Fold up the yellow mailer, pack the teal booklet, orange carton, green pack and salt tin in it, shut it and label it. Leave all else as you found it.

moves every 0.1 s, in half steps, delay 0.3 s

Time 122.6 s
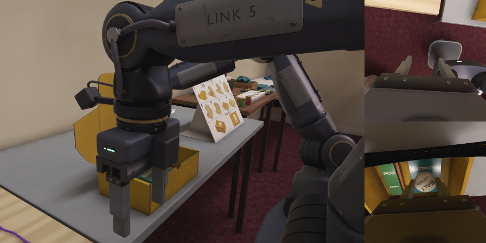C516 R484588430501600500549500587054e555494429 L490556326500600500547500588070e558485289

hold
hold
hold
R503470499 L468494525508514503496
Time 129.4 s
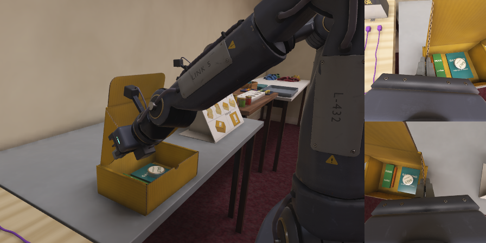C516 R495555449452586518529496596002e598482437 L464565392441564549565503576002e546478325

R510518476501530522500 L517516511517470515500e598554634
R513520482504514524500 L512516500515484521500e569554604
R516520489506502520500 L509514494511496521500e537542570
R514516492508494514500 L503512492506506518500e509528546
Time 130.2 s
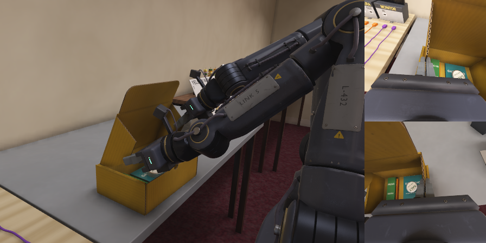C516 R498560443439570536553502585002e601481433 L468569395419542540543496590002e573491364

hold
L501498498
R504502498496500500528
hold
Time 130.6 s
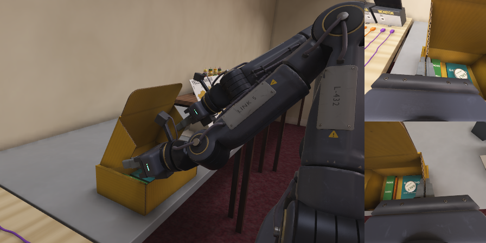C516 R499561443435567536549500587002e602481434 L468571394419538544547498588002e570492367

hold
hold
hold
hold
R510494495
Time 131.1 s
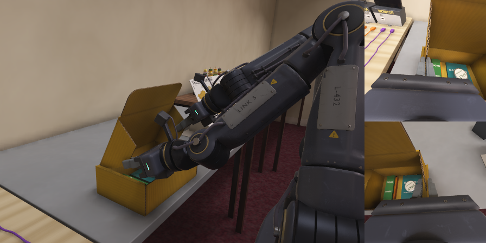C516 R499562443435568536549501587020e602481434 L468571394419539544547498588002e570491366

R541482483
R564460474504494498500
R565430472510480487500
R549408474517464477500
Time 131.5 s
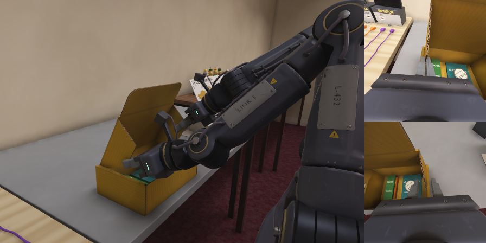C516 R500562443436568535549502587030e603481434 L468570394419539543547498588002e570491366

R527394472521450471500
R504392472523442467510
R475396468526440466500
R448406465526440466521
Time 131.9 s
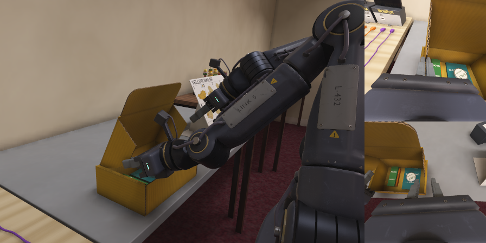C516 R512548438437571531537492593030e621485440 L468570394419539543547498588002e570491366

R426418463526438466500
R416432464526438466512e377474440
R405448464528438466500
R398462463527438468504
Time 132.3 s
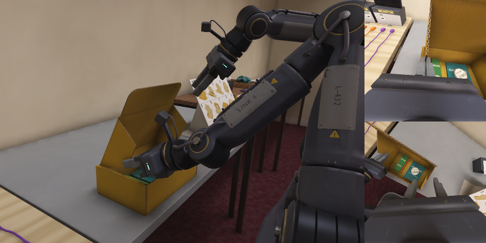C516 R508527432445581518490472595050e616483438 L468570394419539543547498588002e570491366

R396492463527440468500
R402522465525444468500
R422550470518460478500
R451564477509478489500
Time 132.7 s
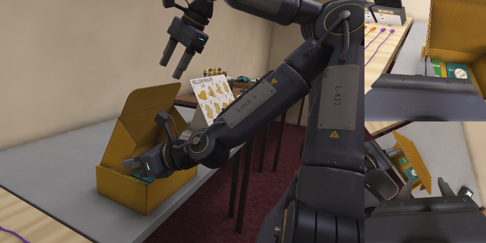C516 R488515424460591512442465573066e587480425 L468570394419539544547498588002e571491366

R494546480503490495500
R527524479500496496500
R539516479495500490500
R535526482490500482500
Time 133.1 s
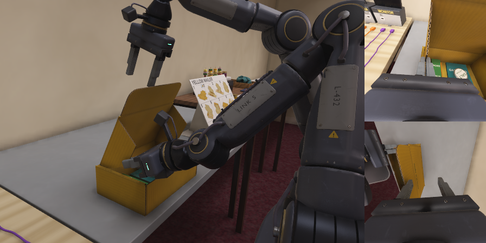C516 R471523418473595514417469547066e563488418 L468570394419539544547498588002e571491366

R528538485488500478500
R526544485487500475500
R519552488487500475500
R511554493489500479497
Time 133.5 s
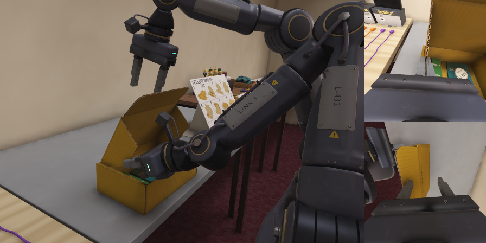C516 R477529414480597510414477546065e565487418 L469571394419538544547498588002e571492367

R506552499493502484500
R500548500496502491491
R494540501
R491534504500500500481
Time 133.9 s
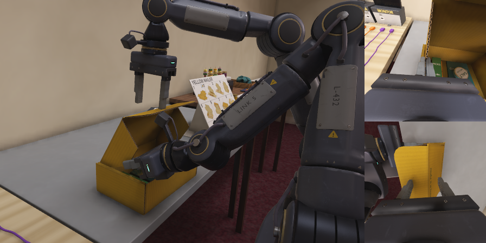C516 R480538412496600501412496547065e560489420 L468571394419539544547498588002e570492367

R486524508
R487524509502500501489 L502494501
R487522509
R493520507501500498485
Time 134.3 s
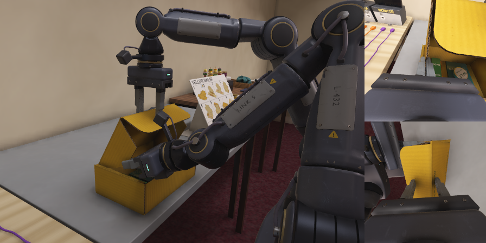C516 R479545412500600499412500548049e557491421 L468571394419540543546499589002e570491366

R495516504
R502518501
hold
hold
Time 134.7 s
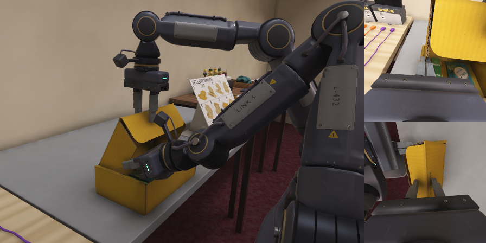C516 R476547414498600500412499548030e555492421 L468571394419540543546499589002e570492367

hold
R503510499501500498494 L502492501501500503523
R503502499500500500500
R504502498 Le496496495
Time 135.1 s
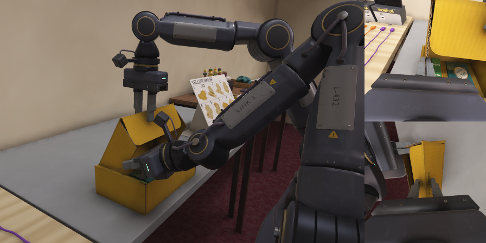C516 R476547414498600500412498548029e555493421 L468571394419540543546499589002e570492367

Le487490487
L504500493e486488482
L522492480e510484466
L536480466
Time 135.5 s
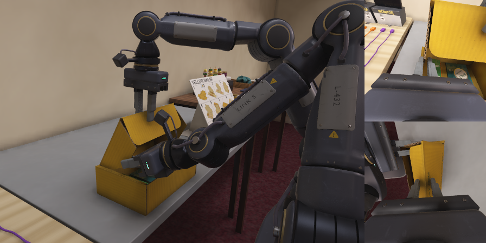C516 R476547414498600500412498548026e556492421 L468570394419539543547499588017e570491366

R501502498 L522472438
L496470415
R498500499 L475474404
R499502497 L464478407
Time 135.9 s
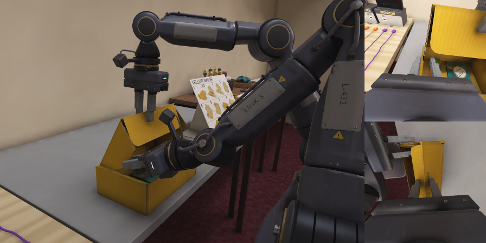C516 R476547414498600500412498548026e556492421 L472568390419539543546499589025e572487358

R505506496503500507500 L463480416
R513510491507500511500 L468484430
R519518488508500517500 L483490459
R526524485512500522500 L495496485
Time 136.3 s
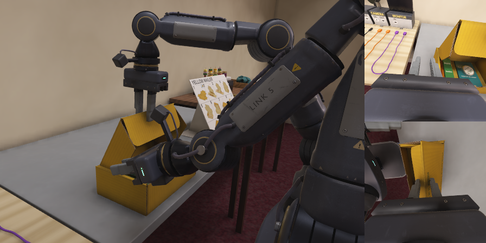C516 R476547414498600500412498548026e555493421 L468563372419539544547499588025e564479335

R530530486515500526500
R530534486516500527500
R526534488515500526500
R524532489512498522500
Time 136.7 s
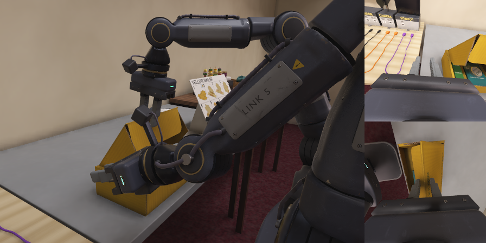C516 R480551412486599506413485547025e565487421 L463561362419539544547499588025e559478322

R516520493506498513500
R507506497502500504500
R503500499
hold
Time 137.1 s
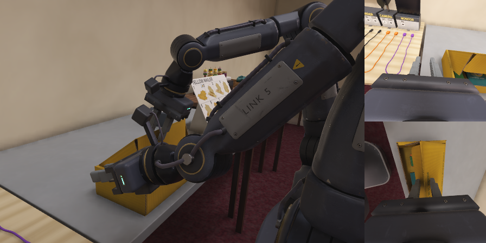C516 R485558409467593517418463544026e577482419 L463561362419539543547499589025e560478323

R503502499502500501500
R509518496509500513500
R516534493515500526500
R520542491516500531500e530490462
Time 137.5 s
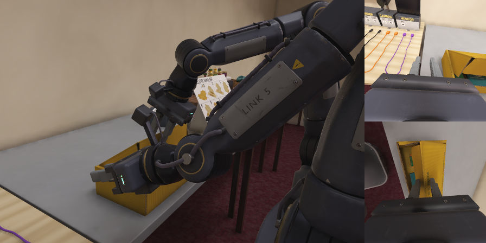C516 R485559408465592518419461544025e578482419 L463561362419539543546499589025e560478323

R518540490514500527517
R515528491
R511514493502500501530
R512506496494500487500
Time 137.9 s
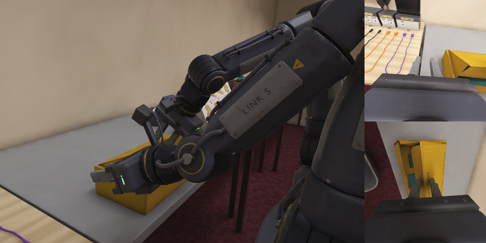C516 R488564407452584526427445540025e583480415 L463561362419539543547499589025e560478323

R515504495487500475500
R513500494483500471500
R514500492481498467500
R511498493481498467500
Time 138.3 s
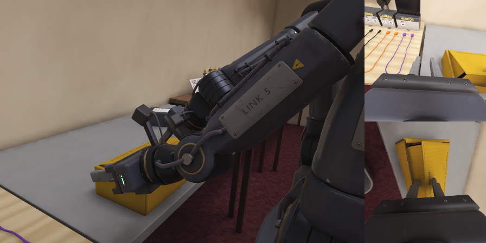C516 R490569406450582527428443539041e583480412 L463561362419539543547499589025e559478323

R507494497482500468500
R505494496483500471500
R504500498488500478500
R507514497493500489500
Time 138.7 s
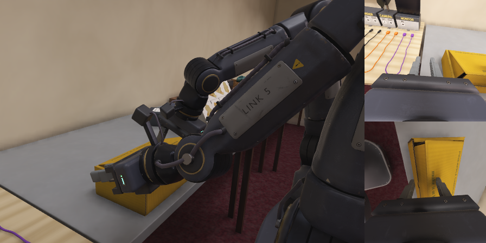C516 R493569405470594516417466545056e578481418 L463561362419539543547499589025e559478323

R509530496
R509536496
R507534497
R506528499
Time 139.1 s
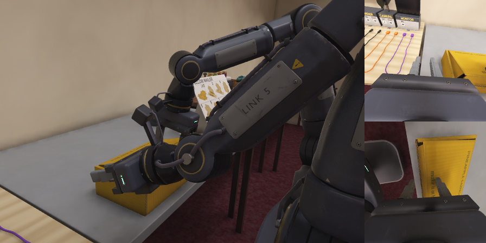C516 R493569404485599507413484547056e573484420 L463561362419539543547499589025e559478323

R503524499
R503520499
R503516499
hold
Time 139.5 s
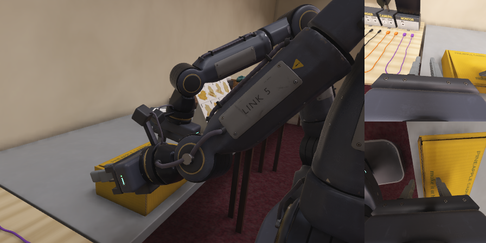C516 R495576403485599507413484547056e571484420 L463561362419539543547499589025e559478323

hold
hold
Le506502518
Le512504541
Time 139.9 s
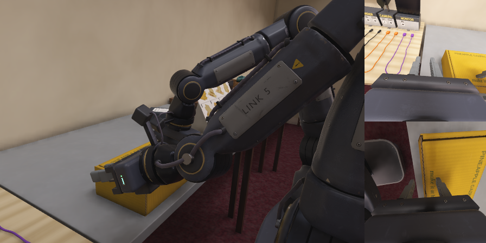C516 R495579403485599507413484547056e570485419 L463561362419539543547499589025e559478323

Le516504554
Le514506561
Le514510565
L503498499e513514570
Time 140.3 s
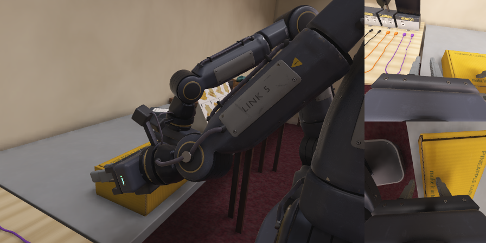C516 R495579403485599507413484547056e570485419 L463561362419539543546499589025e561478327

Le513518574
Le509522576
Le507528580
Le506534581
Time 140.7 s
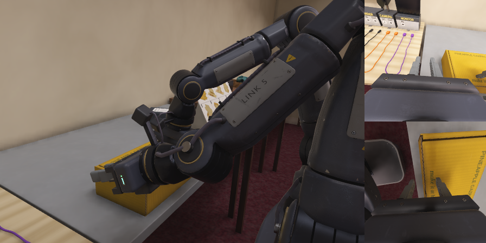C516 R495579403485599507413484547056e570485419 L463561362419539543546499589025e564480341

Le503540582
Le498548586
Le494552586
Le490558581
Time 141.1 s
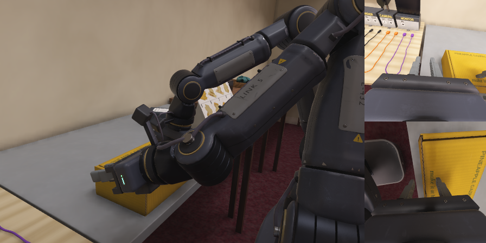C516 R495579403485599507413484547056e570485419 L463561362419539543546499589025e566486358

R502490501 L510488492495502492500e510542549
R502472501 L524470477488502478500e543506496
R501452498 L535458463482502468500e551490475
R502440497 L537460455478500460500e532496487
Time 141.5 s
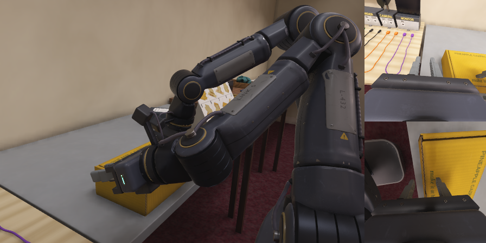C516 R495579403485599507413484547056e570485419 L463561362419539543546499589025e565497376

R501440498 L539468453475500454500e506502499
R500462500 L543470447472500450500e483498504
L549474436472500447500
R503498499 L552482431472500447500
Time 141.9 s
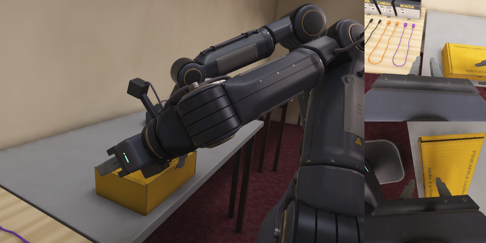C516 R495570403485599506413484547056e573483420 L469554356430561538547499588025e574498375

L554490428470500446500e439492504
L553502430470500446500e431494504
L550516432473500448500
L539536444479502458500
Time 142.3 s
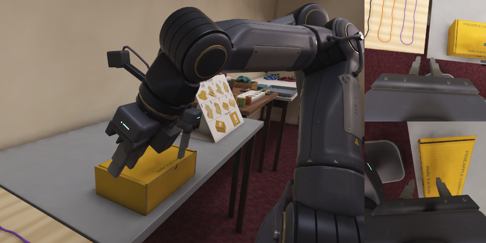C516 R495566403486599506413484547056e575483421 L479549343459588523547499588025e568497375

L528546459486502470500
L517532477492502483500
hold
hold
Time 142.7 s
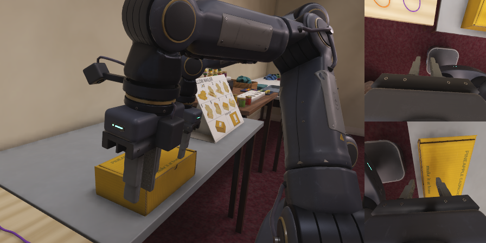C516 R495566403486599506413484547056e575483421 L489552329493600504546500589025e555496376

hold
hold
hold
R500492500 L501492498
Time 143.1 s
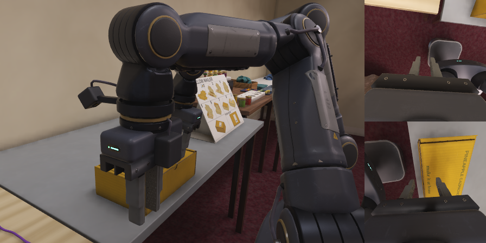C516 R495566403486599506413484547056e575483421 L491556326500600500547500588025e551496376

R500482500e499484497 L501482498e501482498
R503470499e499470497 L503470499e501468498
R503462499e498460499 L502462501e500460500
R503454499e500458500 L502454501e500460500
R501446498e500456500 L500448500e500456500
R501448498e500458500 L503450499e500456500
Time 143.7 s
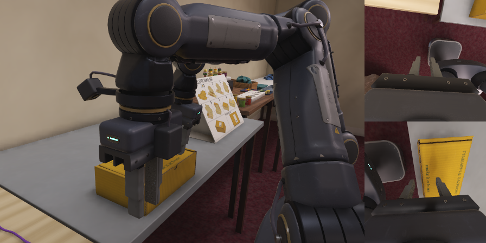C516 R495562403486599506413484547056e575480420 L491553326500600500547500588025e552493375

R502454501e498458499 L503454499e500458500
R502460501e498460499 L503458499e500460500
R503458499e500460500 L501456498e500458500
R503460499e497460501 L501460498e500460500
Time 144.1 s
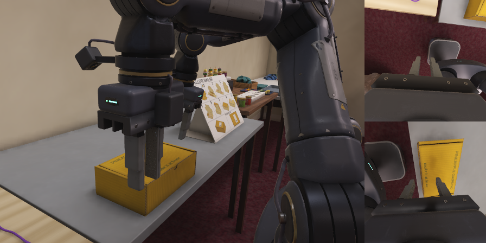C516 R495551403485599506413484547056e575470420 L491542326500600500547500588025e552484375

R503458499e497460501 L503460499e500460500
R503458499e498458499 L502460501e499458502
R503458499e498458499 L503458499e499458502
R501458498e498458499 L503456499e500458500
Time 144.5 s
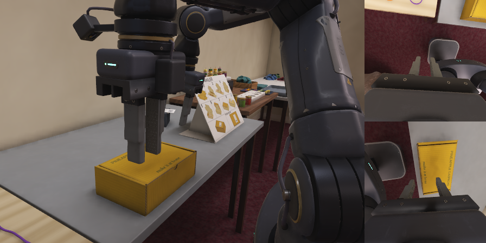C516 R495543403486599506413484547056e575462420 L491533326500600500547500588025e552475375

R501456498e497458501 L503454499e500456500
R503454499e500458500 L501454498e500456500
R502458501e500460500 L501458498e500460500
R502460501e498460499 L503462499e500460500
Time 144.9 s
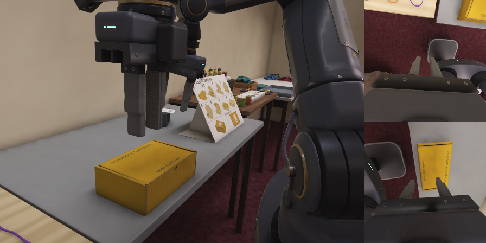C516 R495534403486599506413484547056e575453420 L491524326500600500547500588025e552466375

R503460499e497460501 L502460501e499460502
R503458499e497460501 L502458501e499460502
R503458499e498460499 L503458499e500458500
R503464499e497458498 L503464499e500458500
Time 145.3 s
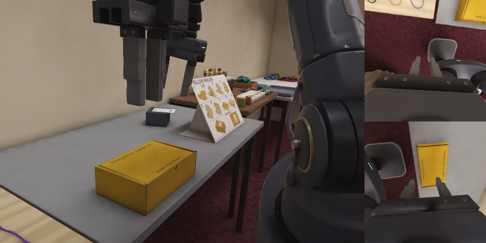C516 R495525403486599506413484547056e575444420 L491515326500600500547500588025e552457375

R503474499e494464499 L503474499e499464502
R500484500e496478500 L501484498e499478502
hold
R503498499 L503498499
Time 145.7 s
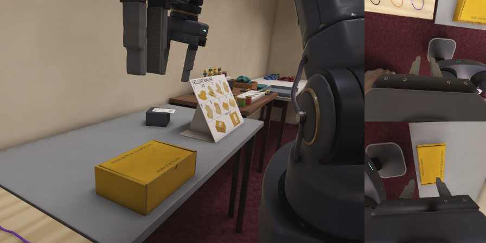C516 R495516403486599506413484547056e575435420 L491507326500600500547500588025e552448375

hold
hold
hold
B500498501
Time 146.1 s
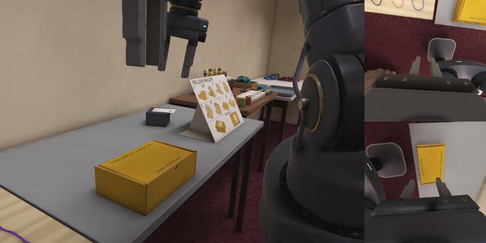C516 R495515403486599506413484547056e575432420 L491505326500600500547500588025e551445376

B502492505
B505483510
B508473516
B511464521
B513456525
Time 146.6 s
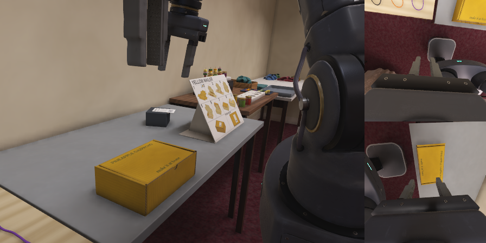C516 R495515404486599507413484547056e575432422 L491505326500600500547500588025e552445377

B516449530
B518444533
B519439536
B520435539
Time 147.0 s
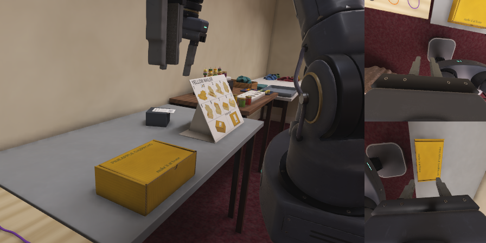C516 R495515413485599506410484541056e574432436 L497505336500600500541500591025e554445390

B520435539
B521435538
B520436537
B519439537
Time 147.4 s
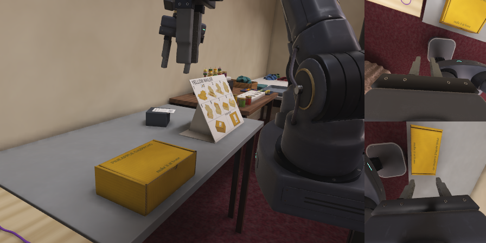C516 R495515429485599504406484531056e570432460 L504505353500600500531500595025e555445412

B518442535
B516448531
B514455526
B511464521
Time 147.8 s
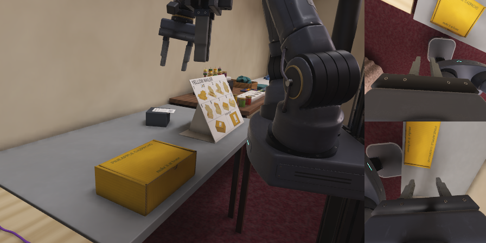C516 R492515446484599502403484521056e564432485 L510505371500600500520500598025e555445436

B508472516
B505482511
B503491505
hold
